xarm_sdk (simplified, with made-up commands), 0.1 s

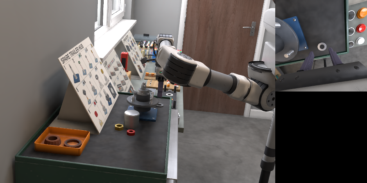R 613 -205 64, 0 0 -100, 1 -100 0, 50. Base. Camera 582 1265 567, 8 -94 -33, -99 -11 7
arm.set_servo_cartesian([613.0, -205.3, 63.8, -179.9, 0.0, 0.4])
arm.set_gripper_position(384)
base.move(0.0, 0.0, 0.0)

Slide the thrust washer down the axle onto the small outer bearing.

arm.set_servo_cartesian([610.7, -208.8, 44.1, -180.1, 0.0, 0.4])
base.move(-0.1, 0.0, 0.0)
